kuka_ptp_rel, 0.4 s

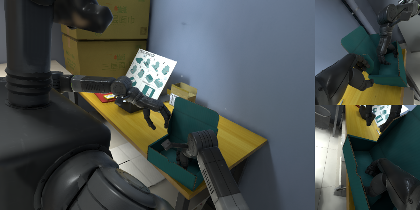R joints 53 36 -49 114 52 -75 12, 481 -83 17, 0 0 -100, 69 72 0, 41, tips 15 17 124, 21 72 125, 4 74 125, -12 76 121, -27 77 109. L joints 79 52 -73 115 77 -37 3, 504 63 123, 20 -33 -92, -48 79 -39, 35, tips 15 -22 124, 21 -74 125, 3 -70 125, -13 -72 122, -27 -74 109. Torso joints 181. Base. Camera -44 -362 549, 70 57 -43, 67 -74 10

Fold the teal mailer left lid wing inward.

R: GRIP(37.9)
L: PTP_REL {A1 1.50, A2 -5.63, A3 0.41, A4 1.59, A5 -14.49, A6 -9.82, A7 19.24}
L: GRIP(35.7)
L: SET_index({index_x -0.1, index_y 1.4, index_z 0.0})
L: SET_middle({middle_x 1.1, middle_y -1.5, middle_z -0.2})
